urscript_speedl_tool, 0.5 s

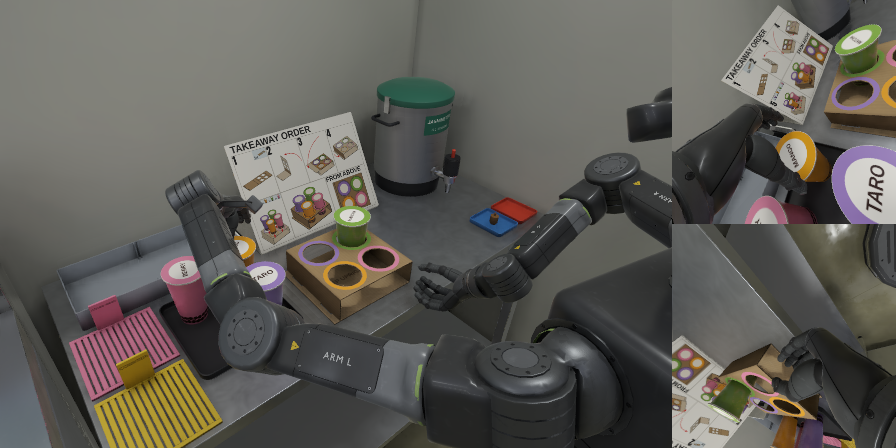R 205 675 787, -74 8 67, 13 99 3, 26, tips 15 27 124, 21 68 125, 4 67 126, -12 68 121, -27 70 109. L -214 577 801, 2 99 14, -13 14 -98, 96, tips 16 12 123, 21 -106 124, 4 -106 125, -12 -107 122, -28 -104 103. Base. Camera 748, 0 56 83, 100 0 0

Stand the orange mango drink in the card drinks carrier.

speedl(in_tool([0.000, 0.000, 0.000, 0.00, 0.00, 0.00]), a=5) # right
rq_move(186) # right
set_thumb([0.000, 0.000, 0.000]) # right
set_index([0.000, 0.000, 0.000]) # right
set_middle([0.000, 0.000, 0.000]) # right
set_ring([0.000, 0.000, 0.000]) # right
set_little([0.000, 0.000, 0.000]) # right
speedl(in_tool([0.000, 0.014, 0.074, 0.00, -0.01, 0.00]), a=5) # left
rq_move(0) # left
set_thumb([0.000, 0.000, 0.000]) # left
set_index([0.000, 0.000, 0.000]) # left
set_middle([0.000, 0.000, 0.000]) # left
set_ring([0.000, 0.000, 0.000]) # left
set_little([0.000, 0.000, 0.000]) # left
set_base([0.000, 0.000, 0.000])
